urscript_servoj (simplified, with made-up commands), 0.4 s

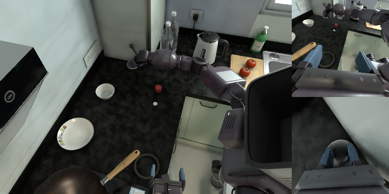R joints 95 74 -36 60 50 -55 -143, 965 -559 34, 61 -28 -74, -41 -91 0, 40. L joints 30 89 40 142 -49 39 -33, 549 182 263, 20 -93 -30, -98 -19 -7, 94. Torso joints 18. Camera 538 435 1050, 19 -57 -80, -96 -29 -2
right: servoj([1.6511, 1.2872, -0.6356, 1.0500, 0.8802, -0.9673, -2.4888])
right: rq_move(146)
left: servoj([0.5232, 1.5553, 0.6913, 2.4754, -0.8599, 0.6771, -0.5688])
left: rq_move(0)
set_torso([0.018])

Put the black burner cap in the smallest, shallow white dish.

right: servoj([1.6530, 1.2892, -0.6344, 1.0521, 0.8834, -0.9719, -2.4904])
right: rq_move(159)
